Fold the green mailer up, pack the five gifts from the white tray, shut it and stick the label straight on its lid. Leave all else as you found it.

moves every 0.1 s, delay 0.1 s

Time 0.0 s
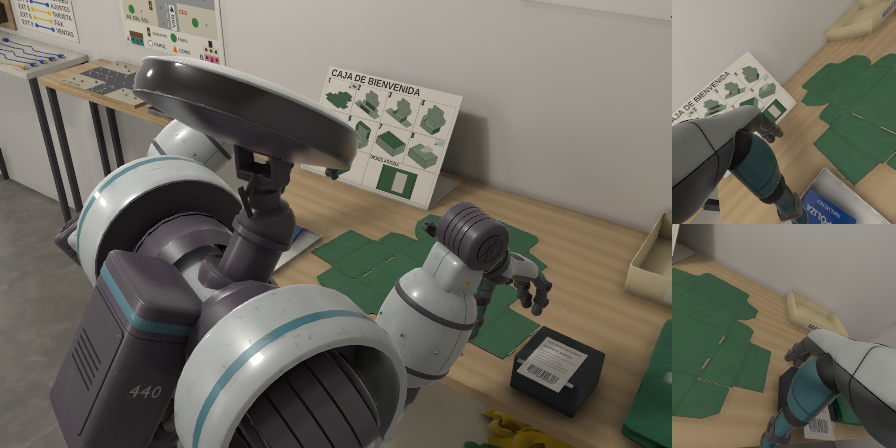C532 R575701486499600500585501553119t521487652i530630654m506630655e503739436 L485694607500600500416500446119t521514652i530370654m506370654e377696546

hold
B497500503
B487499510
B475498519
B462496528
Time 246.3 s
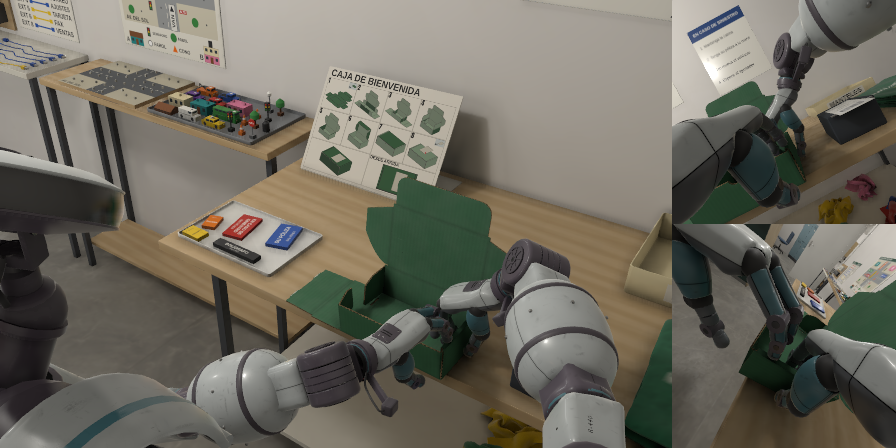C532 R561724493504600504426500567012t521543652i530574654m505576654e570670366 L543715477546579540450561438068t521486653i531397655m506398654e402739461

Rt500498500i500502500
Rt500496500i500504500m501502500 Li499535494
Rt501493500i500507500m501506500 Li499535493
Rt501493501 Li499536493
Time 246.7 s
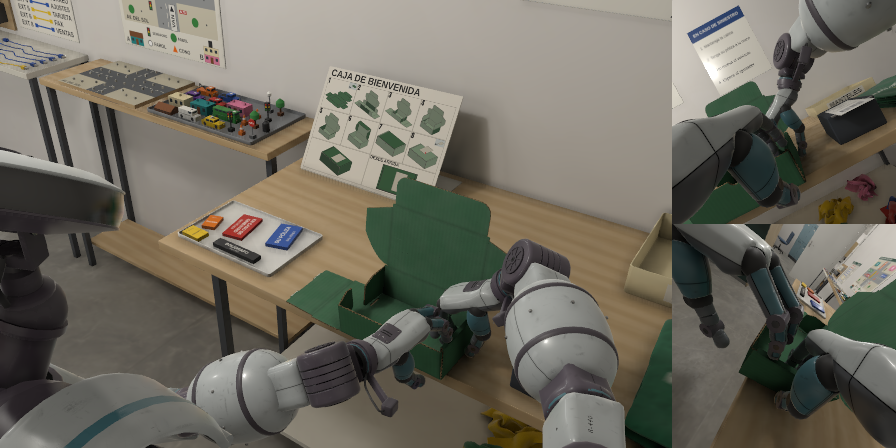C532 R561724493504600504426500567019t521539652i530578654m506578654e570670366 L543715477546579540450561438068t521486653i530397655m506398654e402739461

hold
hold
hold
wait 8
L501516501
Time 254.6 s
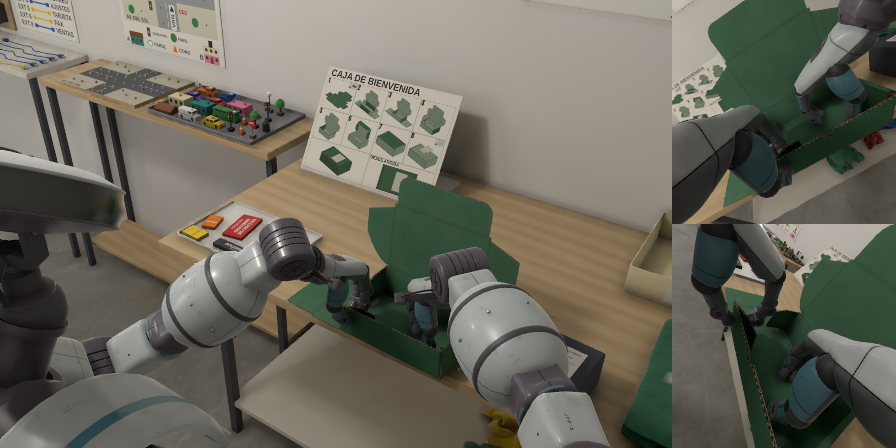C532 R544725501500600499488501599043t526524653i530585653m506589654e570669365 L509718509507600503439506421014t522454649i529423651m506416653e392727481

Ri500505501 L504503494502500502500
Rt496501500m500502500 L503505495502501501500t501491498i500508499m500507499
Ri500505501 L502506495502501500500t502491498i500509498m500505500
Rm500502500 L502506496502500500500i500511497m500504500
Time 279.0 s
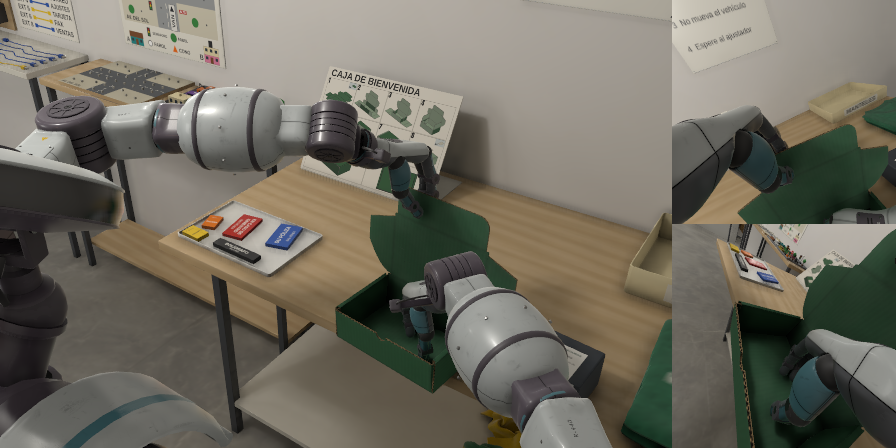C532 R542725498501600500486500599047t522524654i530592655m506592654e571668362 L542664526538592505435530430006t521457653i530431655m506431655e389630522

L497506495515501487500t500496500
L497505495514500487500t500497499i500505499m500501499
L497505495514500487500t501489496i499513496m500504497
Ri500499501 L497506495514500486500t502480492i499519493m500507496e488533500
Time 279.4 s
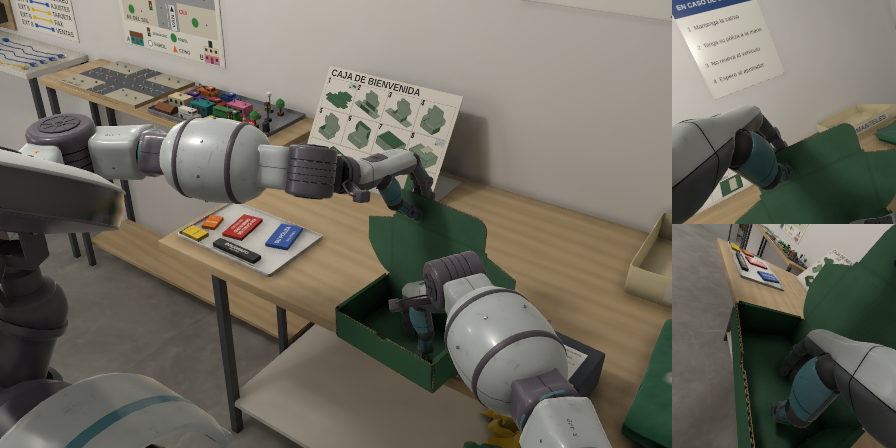C532 R542725498501600499486501599047t521524653i530592654m506592654e571668362 L541664524554581523443556439002t521455653i530431655m506434655e383640523

L497507495515500486500t503475490i499519492m501507496
L497508496515500486500t503475490
Rt501498500 L497509496515500486500m501505498
L497510496515500486500e493538495
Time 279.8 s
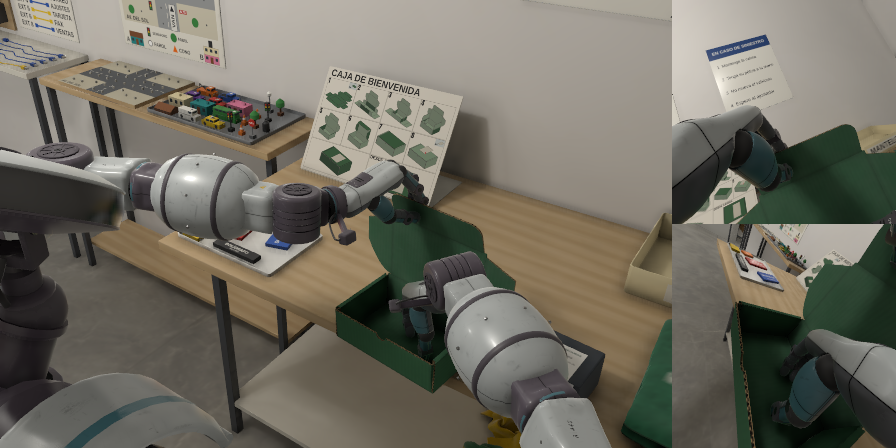C532 R542725498501600500486500599047t521524653i530591654m506592654e571668362 L539665522568563538456576453000t521454653i529434654m507436653e379655522

L497511496516500486500t503476491e494536494
L497513496516500486500e496538492
Rt501499501i499500501 L497515496515500486500e498540490
L497519495515500486500e499538490
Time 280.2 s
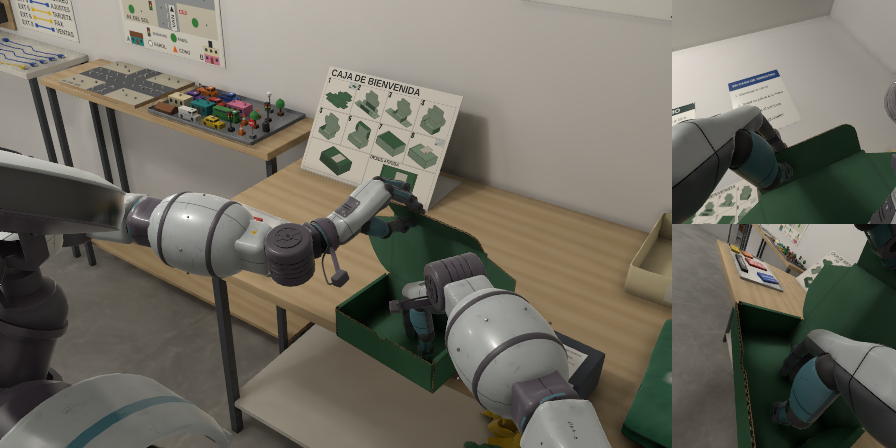C532 R542725498501600500486500599047t521524653i530591654m506592654e571669361 L537667520578539549472591471000t521453652i529434654m507436654e377669520

Ri500501501 L498524496515500486500e501536489
Rt502499501 L499529498514500488500m500507496e504532489
L501526500509501492500
Ri500501500 L503517502504501496500
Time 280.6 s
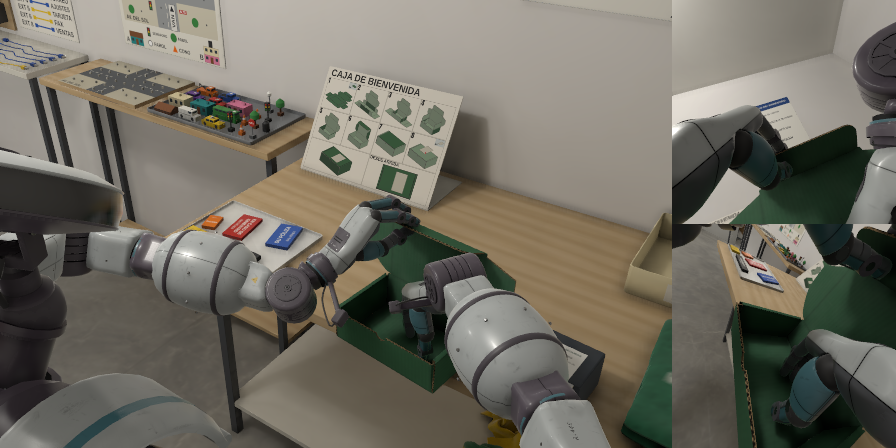C532 R541725498501600501486499599047t521524653i530591655m506592654e571668361 L535673518583514554490599490000t521452652i529434654m506434654e377680516

hold
hold
Lt503480492i500515494
L502504502495500505500t501490496i500507497m500504498
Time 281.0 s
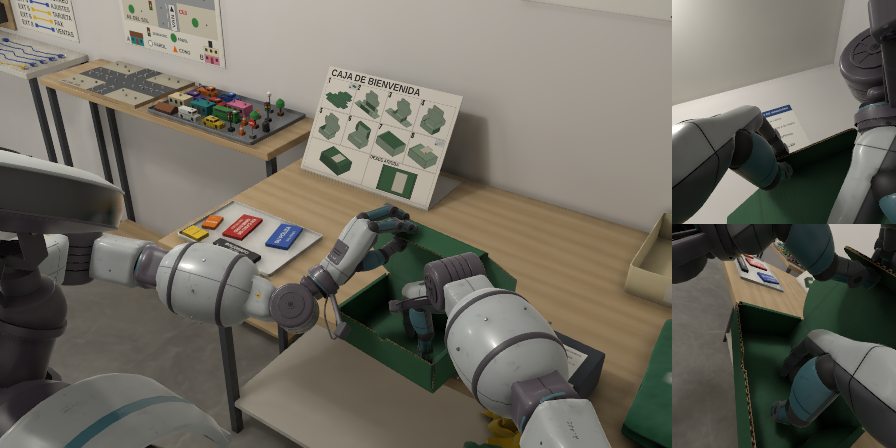C532 R541725498501600500486500599047t521524653i530591655m506592654e571668362 L535674518584511553493599492000t521452652i529435654m506434654e378681516

Rt502498500 L502500502491500508500t500501500i499500500m500501500
L502496501489500510500i499499500m500499500
L502495501489499510500e496481507
Ri501502500 L502494501489500510500
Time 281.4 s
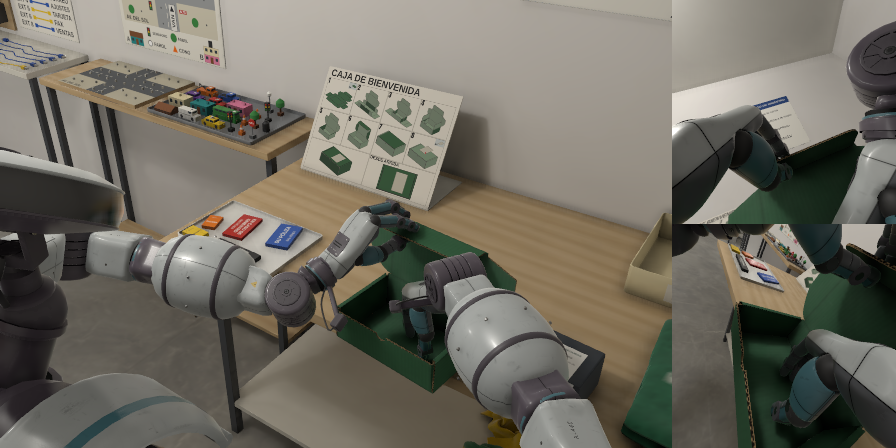C532 R541725498500600501486500599047t521524653i530591655m506592654e571669361 L535673518581527551481596479002t521454652i529432655m506432655e376676518

L502493502488500511500i500501500
L502489503486500513500t500504500i500497499m500497499
Rt502499501 L503486503485500514500t500503500e501460510
L503482503484500515500t500506500i501492499m500493499
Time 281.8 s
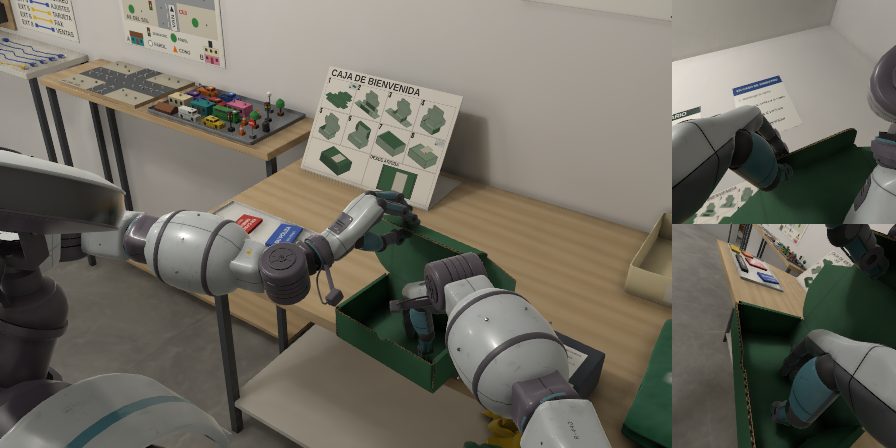C532 R542725498501600500486500599047t522524653i530592654m506592654e571668361 L535670518576547545467588465004t521455652i529431654m506430654e376664521

L502478502483500516500t500503501i501494500m500497501
Ri500501500 L497468497482500517500t501505501i501494501m500495501e503442507
L492460493482500516500t501507501i500494501m500493501e500438505
Ri499501500 L493469493488500511500t501510500i500491500m500490500
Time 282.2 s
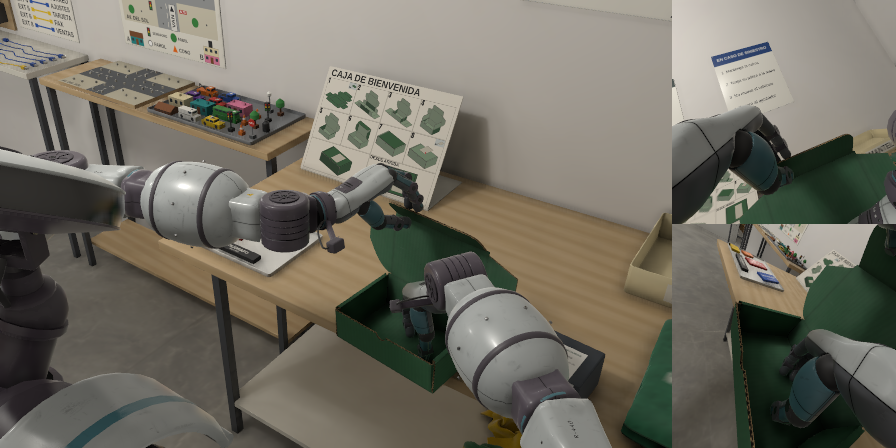C532 R542725498501600500486500599047t522524653i530592654m506592654e571668362 L534659517563571531450568446016t521461653i530423654m506425654e377642524

L497489497t500512500i500490500m500489500
Lt500512500i500489500m500489500
Lt500512500i500489500m500489500
Lt500509500i500491500m500491500
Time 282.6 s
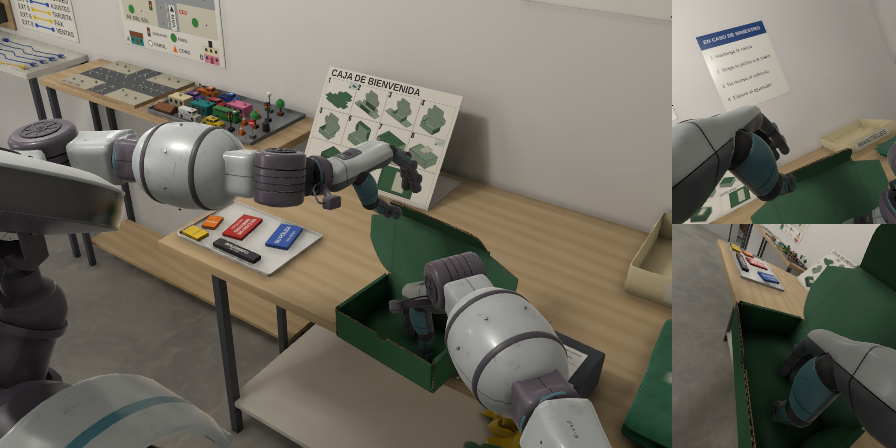C532 R541725498501600500486501599047t521524653i530592654m506592654e571668362 L532654515558577526445560442043t521474653i530411655m506411654e377638524

Ri500501501 Lt500505500
Rt502498500 L502501501
hold
hold
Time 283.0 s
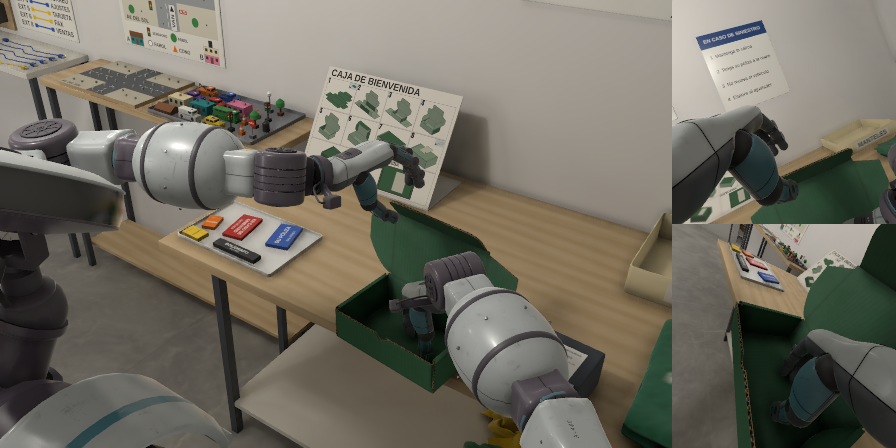C532 R541725498501600500486500599047t521524653i530592654m506592654e571668361 L532654515558577526445560442056t521481653i530404654m506404654e377638524

L502502502
Rt502499501
hold
L499503511494501501500t500502500i500497500m500497500
L492505530482503501500
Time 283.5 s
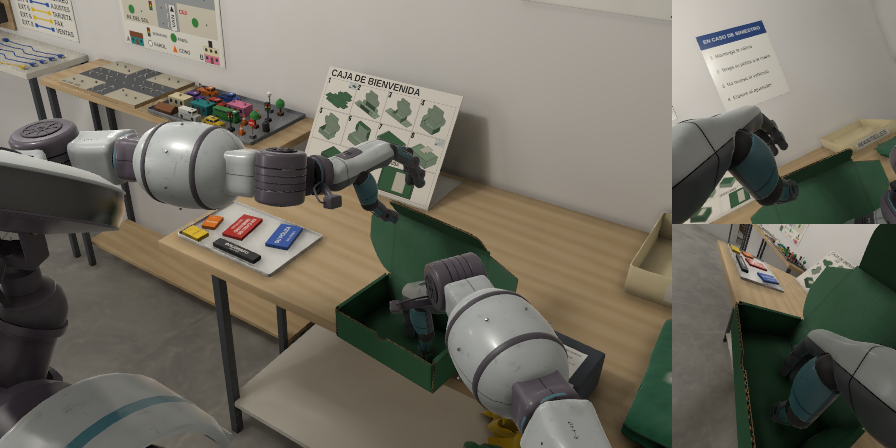C532 R542725498500600500486500599047t521524653i530592655m506592654e571668361 L532654515558578525445560442056t521481653i530404654m506404654e376638524

L486506545473505501500i500498500m500498500e468492499
L484507550470506501500t500503500i500497500m500497500
R501513500t501501500i500499500m500498500 L485505549470505501500t500502500i500498500m500498500e478502498
R501505500499500501500t501503500i500498500m500499500 L487506547471505501500t500504500i500496500m500496500e489521499
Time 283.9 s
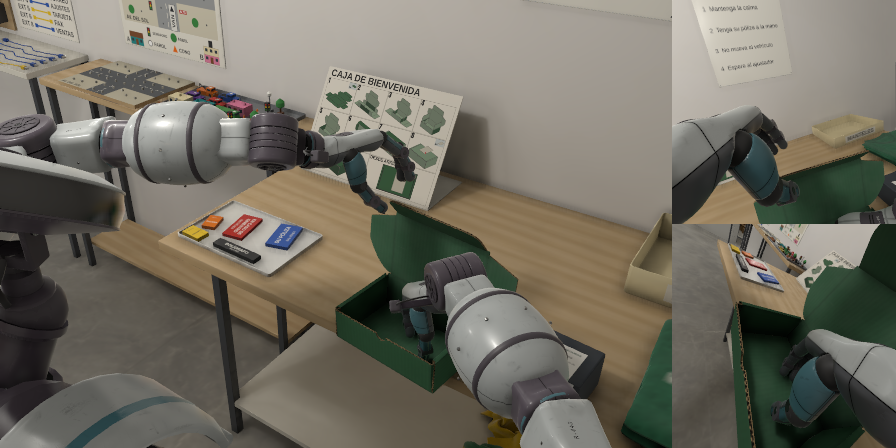C532 R541725498501600500486500599047t521524653i530591655m506592654e571668361 L527656530556583492439534428063t521483653i530401654m506400654e365636524

R500498501498501502500t501509499i500494499m500498500 L487508547471505500500t500501500i500499500m500499500e498534499
R498495504497502502500t501517497i500488498m500496499 L489513547472505500500t500504500i500496500m500496500e509531500
R497494507496502503500t502525494i500483496m500492498 L493511545475504500500t500501500i500499500m500499500
R497497507495502504500t501521494i500485497m500491498 L504519539483503500500t500504500i500496500m500496500
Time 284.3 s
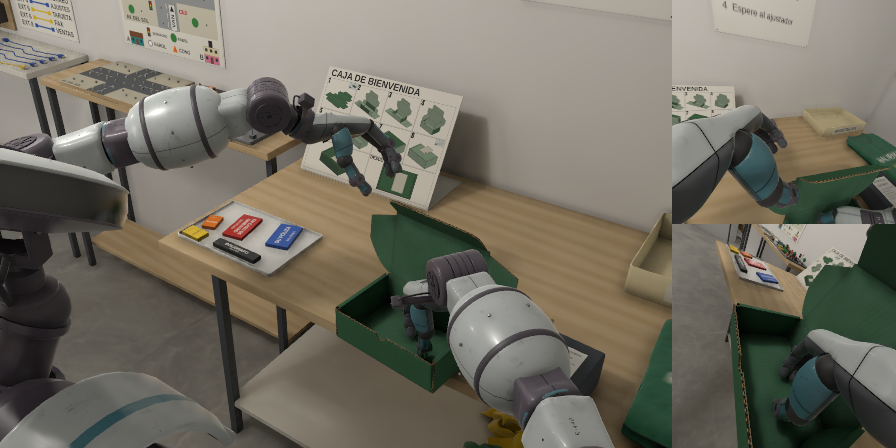C532 R541724499498600497487503599029t522536652i530583653m506588653e571668364 L522659548552573456433502425069t521486653i530397655m506397654e368647523

R498497507495503504500t499491503i500505502m500502502 L517528532491502500500i500498500m500498500
R498500507495503504500t498486505i500507503m500502502 L524537525497500500500
R498503506495502504500t498490505i500504503m500499502 L523541519e528517497
R499510503t499501501 L515547509e514519496
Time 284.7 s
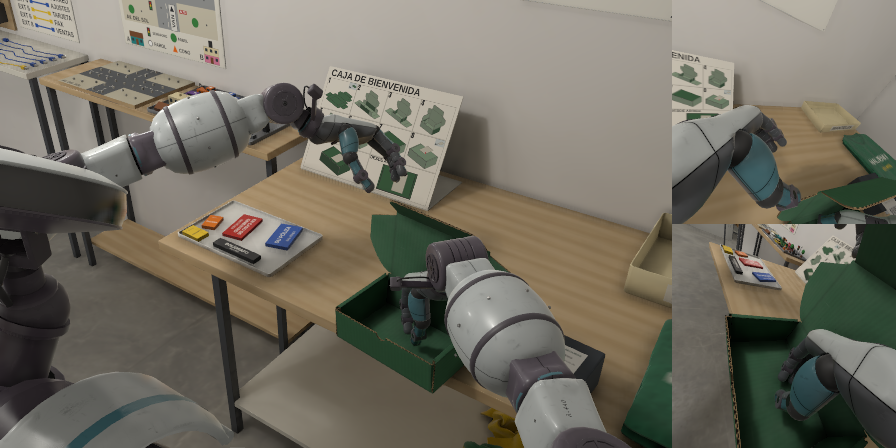C532 R540723501491599490491509599028t522536653i530582654m506586654e569667370 L529671560551566445431493428074t521489653i530395655m506395654e382655522

R498515501i500495500m500495500 L507548500e506521497
R500513499m500495500 L502534497e499515498
hold
L501501500
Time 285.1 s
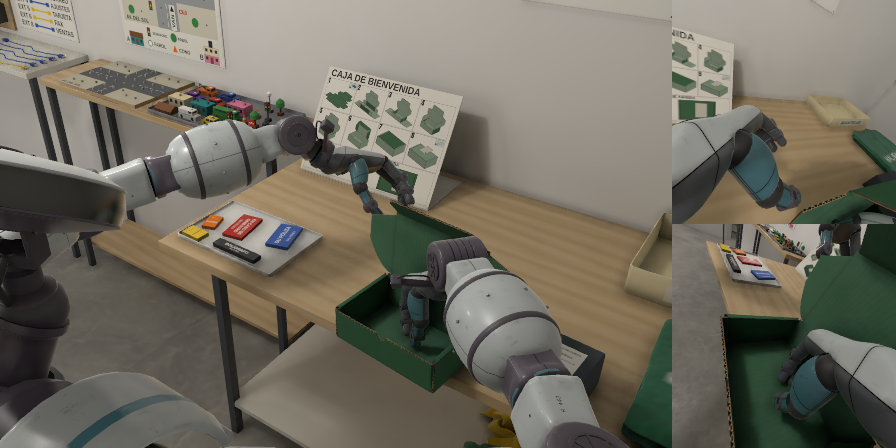C532 R539725503491599490491509599019t521539653i530577654m506579653e569668371 L531686561551566446432493427074t521489653i530395655m506395654e383661521

Rt500503499i500498499m500502501
Rt501508498i500495499m500501501
Rt501511497i500493498m500499500
Rm500499501
